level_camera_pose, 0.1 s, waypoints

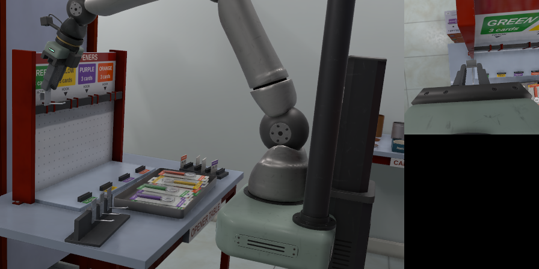R -397 155 1318, -40 91 14, 32 -1 95, 25. Base. Camera 1279, 1 19 98, 100 -7 0
R401539580460591514532499595025 B500500500

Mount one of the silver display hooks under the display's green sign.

R401539580460591514532499595000 B501455500
